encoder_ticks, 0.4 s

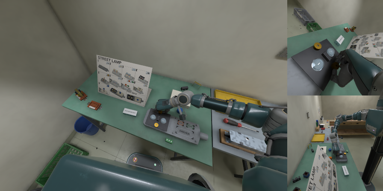R joints 73 47 -106 105 99 -36 -51, 426 -43 895, 5 2 -100, -10 99 1, 9, tips 16 31 107, 19 65 109, 7 45 69, -10 42 62, -21 41 56. Torso joints 800. Base. Camera 125 10 1510, 56 12 -82, 20 -98 0
2879,2581,847,3245,3172,1638,1463,9,16,31,107,19,65,109,7,45,69,-10,42,62,-21,41,56,800,0,0,2048

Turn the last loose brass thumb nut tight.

2878,2581,847,3246,3171,1640,1463,16,16,26,106,19,68,108,7,45,68,-10,42,62,-21,41,56,800,0,0,2048
